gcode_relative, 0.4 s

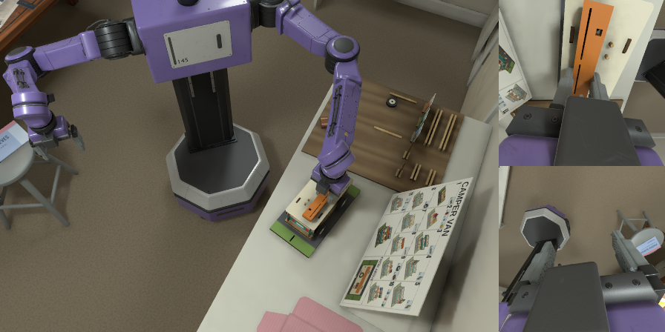R 329 -460 231, 0 0 -100, 0 -100 0, 94. L 635 245 138, 0 0 -100, -82 -58 0, 29. Base. Camera 1124 -91 1298, -48 11 -87, 27 96 -3

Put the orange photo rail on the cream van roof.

T2 G91 G1 X0.1 Y-0.4 Z-2.7 A0.0 B0.0 C0.0 S18.9
